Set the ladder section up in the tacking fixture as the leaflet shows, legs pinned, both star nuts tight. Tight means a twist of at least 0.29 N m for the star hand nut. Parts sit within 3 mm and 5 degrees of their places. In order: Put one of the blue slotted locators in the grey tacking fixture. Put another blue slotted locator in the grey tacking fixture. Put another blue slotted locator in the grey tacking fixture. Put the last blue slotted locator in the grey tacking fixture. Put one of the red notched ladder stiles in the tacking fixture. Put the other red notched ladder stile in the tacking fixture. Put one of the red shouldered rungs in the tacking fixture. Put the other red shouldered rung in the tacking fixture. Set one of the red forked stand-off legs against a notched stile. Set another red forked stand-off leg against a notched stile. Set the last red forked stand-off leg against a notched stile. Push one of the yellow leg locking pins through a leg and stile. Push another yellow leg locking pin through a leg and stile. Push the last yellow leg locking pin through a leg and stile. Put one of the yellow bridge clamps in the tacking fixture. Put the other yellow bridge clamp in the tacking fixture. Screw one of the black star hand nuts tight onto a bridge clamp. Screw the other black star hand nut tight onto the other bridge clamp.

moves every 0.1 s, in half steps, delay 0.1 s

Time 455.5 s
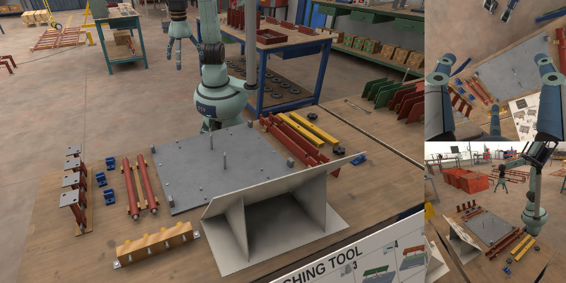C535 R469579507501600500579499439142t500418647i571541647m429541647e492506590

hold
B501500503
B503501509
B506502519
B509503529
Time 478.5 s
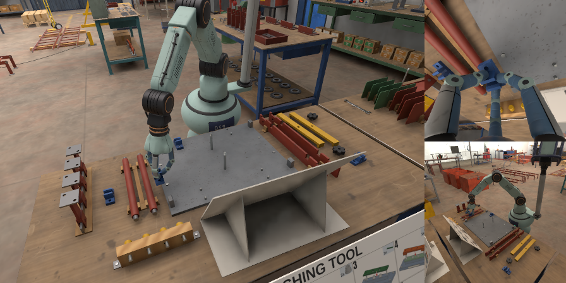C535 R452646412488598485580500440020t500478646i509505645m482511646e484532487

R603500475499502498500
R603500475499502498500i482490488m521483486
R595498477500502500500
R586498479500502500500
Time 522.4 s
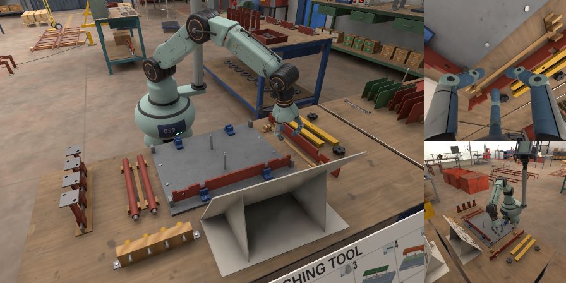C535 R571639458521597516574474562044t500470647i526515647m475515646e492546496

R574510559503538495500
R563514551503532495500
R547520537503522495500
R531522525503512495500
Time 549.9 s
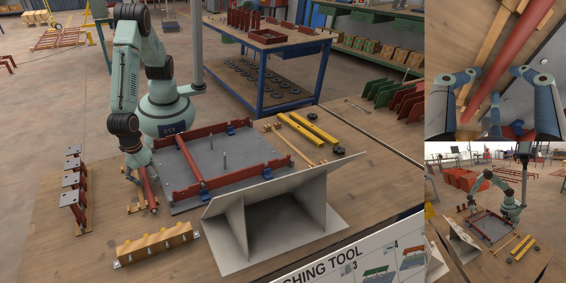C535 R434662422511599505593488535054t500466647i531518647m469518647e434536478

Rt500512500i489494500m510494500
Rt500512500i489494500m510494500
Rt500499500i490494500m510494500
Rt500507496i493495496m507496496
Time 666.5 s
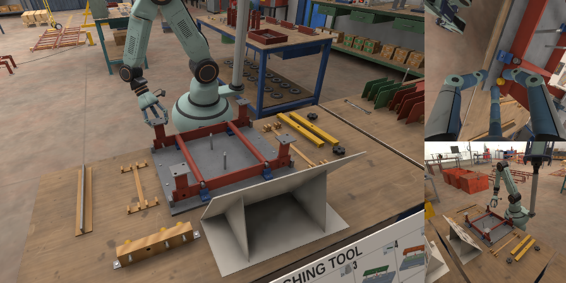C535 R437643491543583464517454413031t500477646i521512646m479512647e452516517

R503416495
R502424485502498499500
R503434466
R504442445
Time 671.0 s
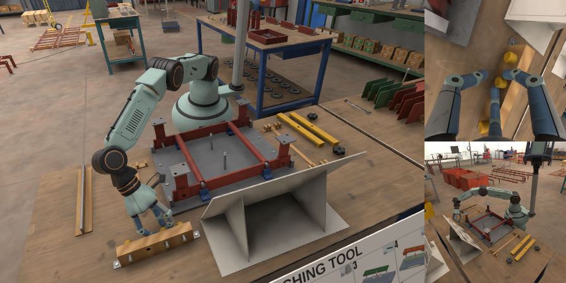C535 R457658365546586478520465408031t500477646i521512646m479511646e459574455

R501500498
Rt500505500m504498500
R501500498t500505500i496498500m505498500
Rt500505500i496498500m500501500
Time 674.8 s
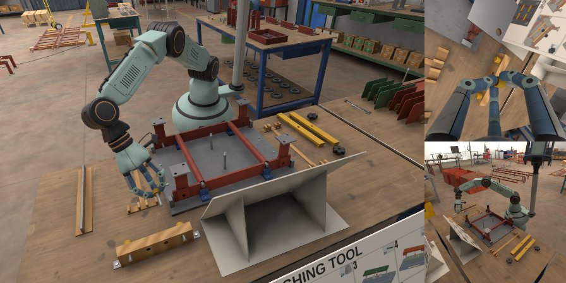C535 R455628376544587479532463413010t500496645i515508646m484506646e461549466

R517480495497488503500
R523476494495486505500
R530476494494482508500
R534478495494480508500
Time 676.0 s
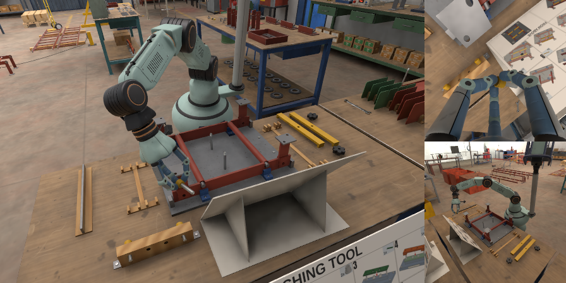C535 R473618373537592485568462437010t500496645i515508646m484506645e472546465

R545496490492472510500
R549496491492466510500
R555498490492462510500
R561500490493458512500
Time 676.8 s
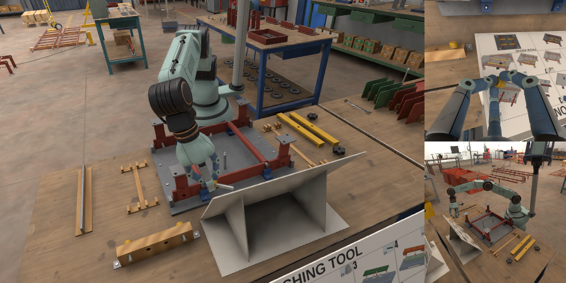C535 R495617369528596493594471484010t500496645i515508646m484506645e484551460

R525500500497482505500
R531500500498476507500
R533500501497474505500
R534500503497474505500
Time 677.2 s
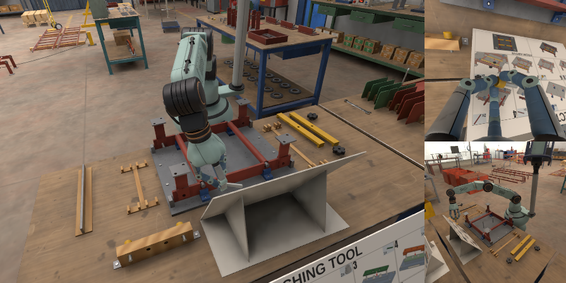C535 R501618369526597495597474501010t500496645i515508646m484506645e487552459

R542498503496468507500
R553498507496458509500
R556500510498454509500i483494492m518495491
R555500512498456507500
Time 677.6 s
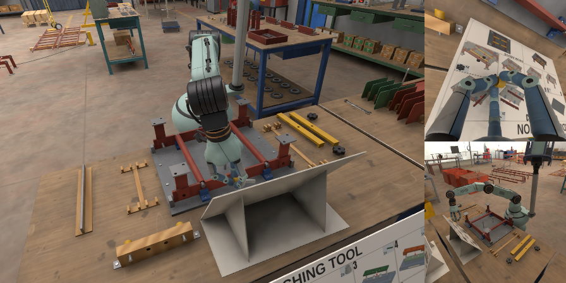C535 R511617370521598499594480528010t500496645i515508646m484506645e493554458

R547500512498462507500
R536500511499470504500
R527500509501478502500
R523500508501482502500
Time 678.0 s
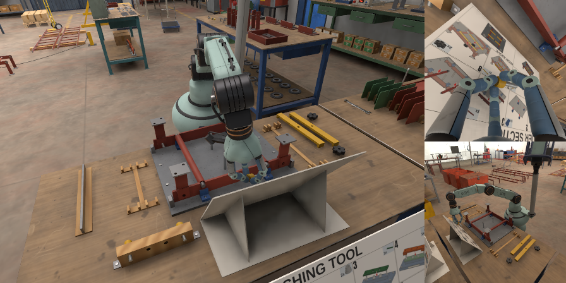C535 R520618373516599503584485552010t500496645i515508646m484507645e499557458

R528500513499474504500
R540500518499464504500
R550500524502458506500
R553500527503456505500t500506497i483494491
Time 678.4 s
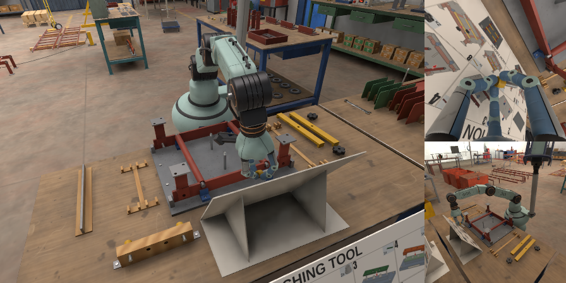C535 R529618377511599507567488573010t500496645i515508646m484507645e505557458

R551500530503454503500
R552498534503454503500
R559498542505448505500m518495490
R567502550507442504500
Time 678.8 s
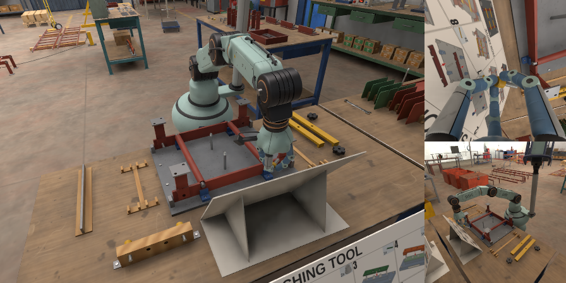C535 R541618385504599512536487592010t500496645i515508646m484507645e513557461

R567504550507444502500
R560504548506450500500
R552504540506460500500
R546506533506468500500
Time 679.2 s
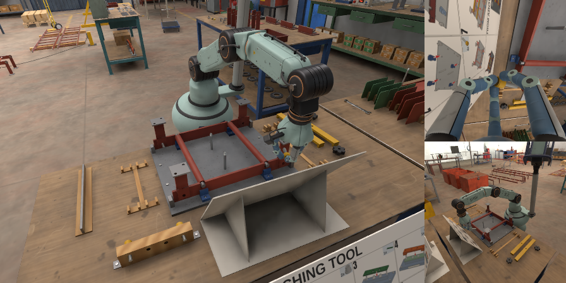C535 R553618395498599517502483599010t500496645i515508646m484507645e519555464

R541508530506472498500
R538510527506476498500
R533512524504480501500
R530514521504482501500
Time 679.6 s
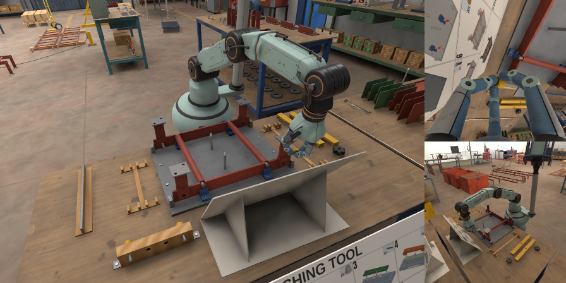C535 R562620401495598520482479596010t500496645i515508646m484507645e525556466

R525514516504486499500
R518514512502488499500
R515516509502490499500
R514518507502492499500
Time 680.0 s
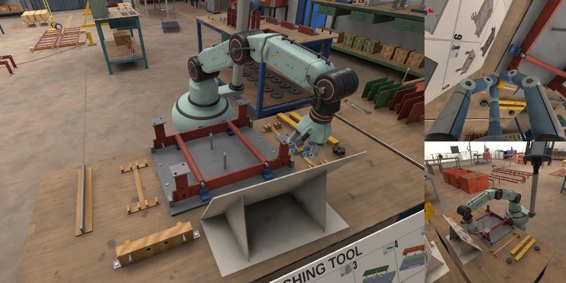C535 R567624405492597521472477593010t500496645i515508646m484507645e529558467

R511520503502492499500
R507520502502492499500
R502512501
R500504500
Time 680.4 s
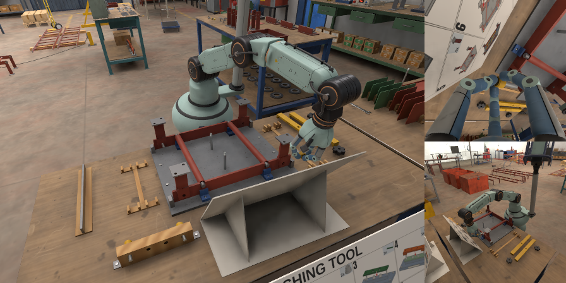C535 R569628405491597522466476591010t500496645i515508646m484507645e531561466

hold
hold
R501528498
R503556495500498500500
R503558495
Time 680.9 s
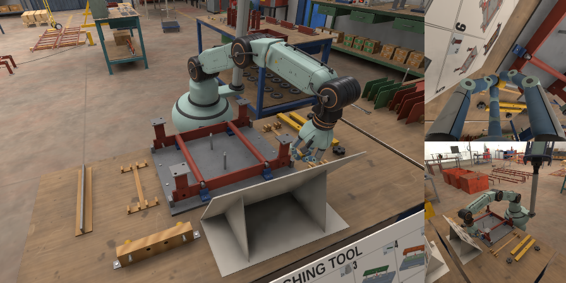C535 R569631405491597522466476591010t500496645i515508646m484507645e531562466

R501548502t500505497i482494490m519496490
R492556517
R489564528
R489556530
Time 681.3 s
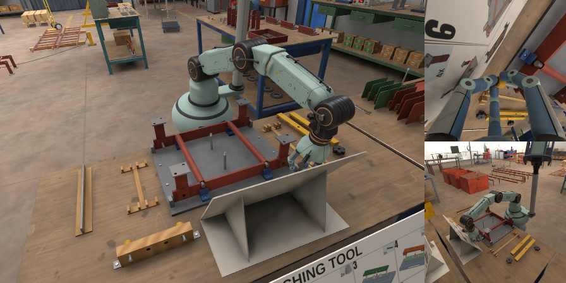C535 R569644406491597522466476591010t500496645i515508646m484507645e531564465

R492544523
R495524512i482495491
hold
Rt500502498i485496492m516497492
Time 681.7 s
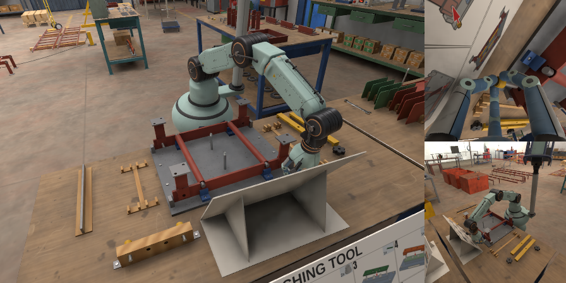C535 R567653411491597522466476591010t500496645i515508646m484507645e531561467

Rt500504498i483495491m518496491
R501500502i482494490m519495490
R501500504502498499500i482494491
R502500508502494499500
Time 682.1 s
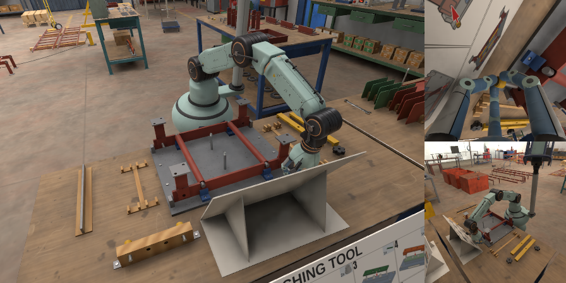C535 R567653411491597522465476591010t500496645i515508646m484507645e531560467

R503500510502492501500
R503498512501492502500
R505500511501494502500
R505500511
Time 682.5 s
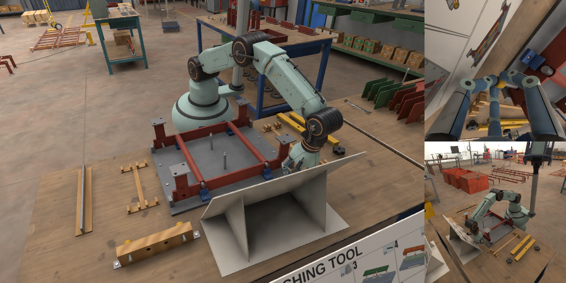C535 R568653413489597523461475589010t500496645i515508646m484507645e531560467

R502502508502498501500
R500500506502498501500
R499502504
R499500504502500501500
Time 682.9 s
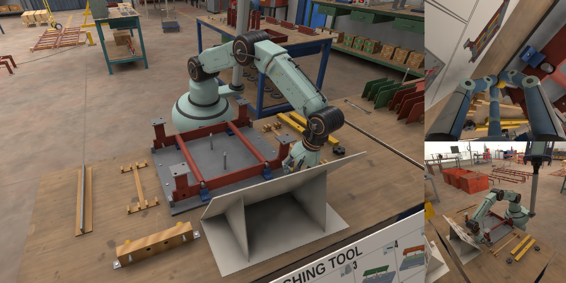C535 R568654415488596523459474588010t500496645i515508646m484507645e532559468

R497502505
R497502505502500501500
R499500504504500501500
R499502504504500501500
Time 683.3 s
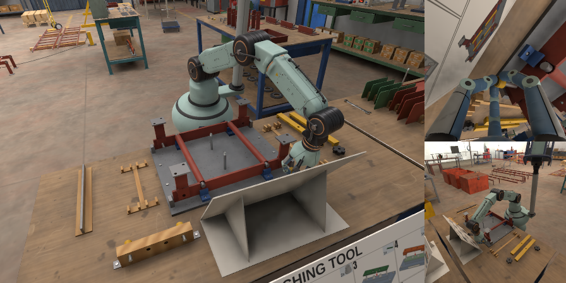C535 R568654416487596525460472587010t500496645i515508646m484507645e532560468

R498504507505500503500
R496502509505500503500
R496502509505500503500
R496502509505502503500
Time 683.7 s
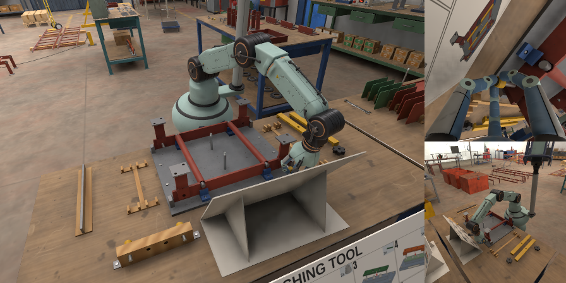C535 R567655418486595528460468586010t500496645i515508646m484507645e533561467

R498504509505502503500
R497504511507500502500
R497502511507500502500
R496502509504500501500
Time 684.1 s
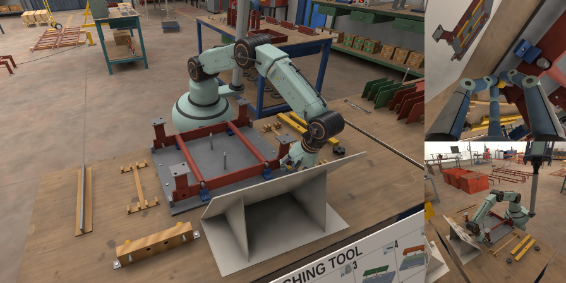C535 R566655420484593533461464585010t500496645i515508646m484507645e533563467

R496500509
R496498509
R497500511
R497500511
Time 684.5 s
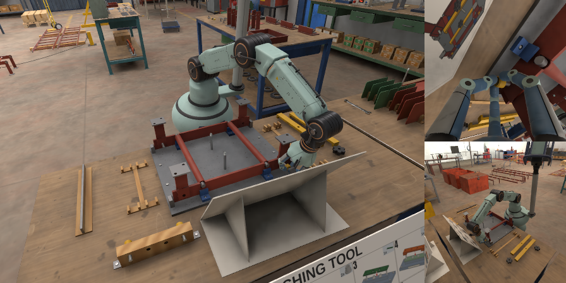C535 R566655422484593534461463584010t500496645i515508646m484507645e533561467

R495498512i481495491
R496498509
R498500507
Ri481495490
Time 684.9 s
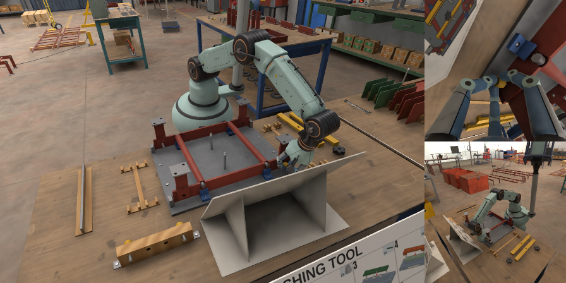C535 R565655424484593534461463584010t500496645i515508646m485507645e532559469

Rm519494490
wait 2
Ri481496491
Rt500502499i490498496m510497496
Rt500499500i499500500m501500500
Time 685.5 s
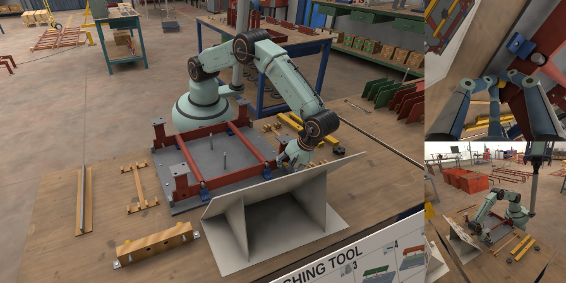C535 R565656425484593534461462584010t500496645i515508646m485507645e532558469

Rt500498500i502501500m498501500
Rt500496500i503502500m497502500
Rt500484501i508505500m492505500
Rt500484501i509506500m492506500
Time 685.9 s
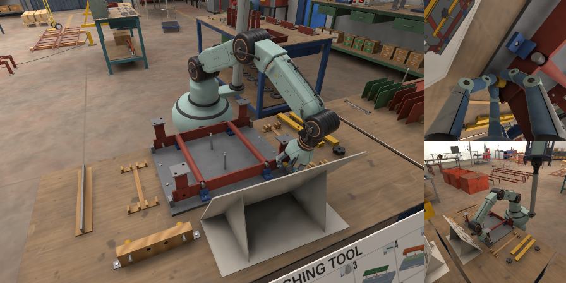C535 R565655425484593534461462584016t500493645i518509646m482508646e532558469

Rt500487501i504503500m496504500
Ri498500500m501501500
R501500498m504499501
R502500493
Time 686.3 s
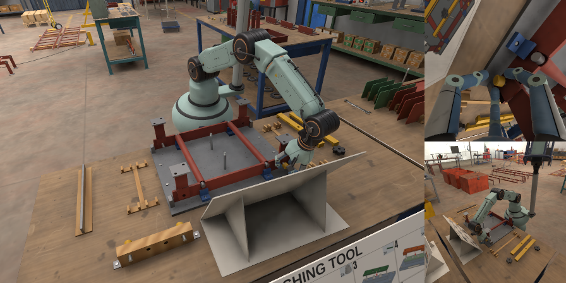C535 R565655425484593534461462584034t500477646i523513646m477513646e532558469

R507502488
R510502483
R514502484
R520504490502498499500
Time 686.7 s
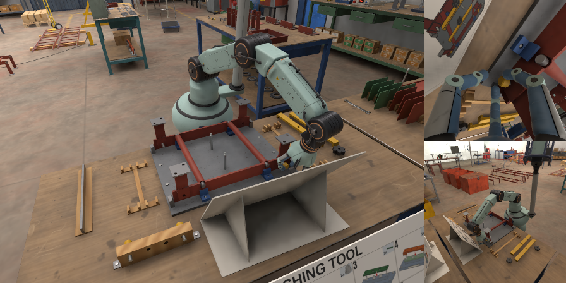C535 R567656421484593534461462584031t500477646i521512646m480512647e533563467

R520506499
R516504506499498498500
R509502510
R503498510
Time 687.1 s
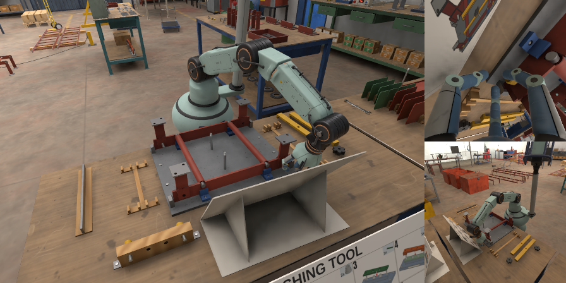C535 R570657422484593534460462583031t500477646i521512646m480512647e535565467

R498498507
R496496507
R495496505
hold
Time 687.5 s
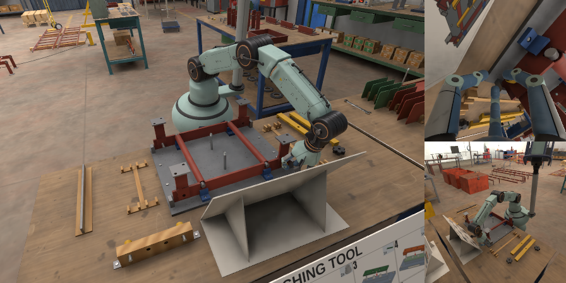C535 R570656424484593534460462583031t500477646i521512646m480512647e535563468

hold
hold
R499500502
hold
hold
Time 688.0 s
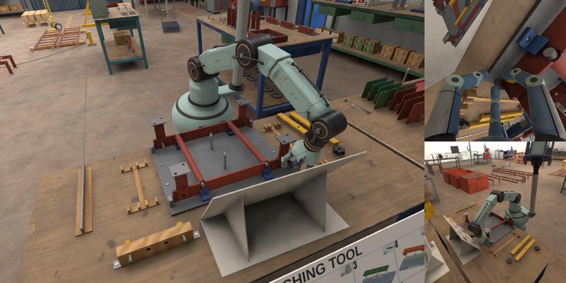C535 R570656424484593534460462583030t500477646i520511646m480512647e535562468

hold
hold
R513484501i500502501
R525466502
R532458502
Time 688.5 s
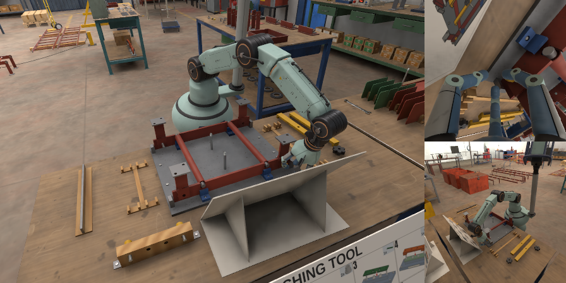C535 R571654424484593534460462583030t500477646i520511646m480512647e535562468

R532458502i500499500
R531460500
R527462501
R519458501
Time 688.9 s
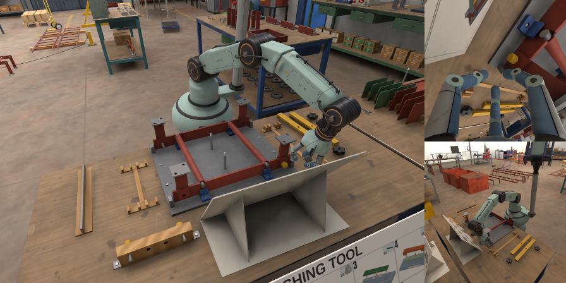C535 R578645424484593534460462583031t500477646i521512647m480512647e538563470

R508450500
R501430502
R497410503
R497406503
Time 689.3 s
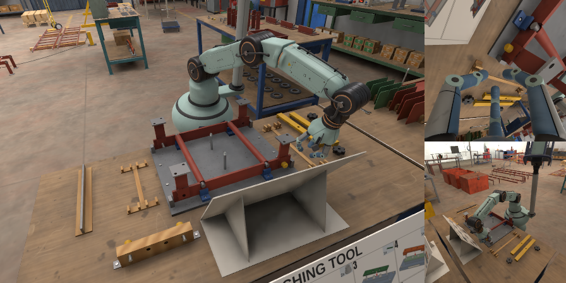C535 R580631424484593534460463583031t500477646i521512647m480512647e537558472

R498412501
R501432498
R503460497
R503482497
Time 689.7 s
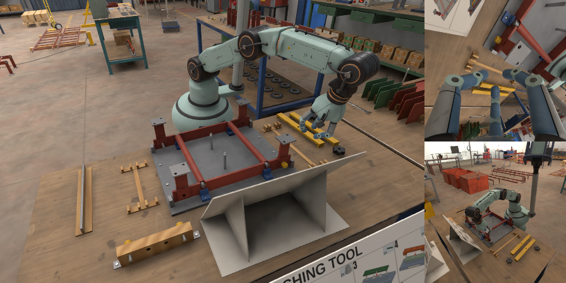C535 R580614424484593534459463584031t500477646i521512647m480512647e537557473

hold
hold
hold
hold
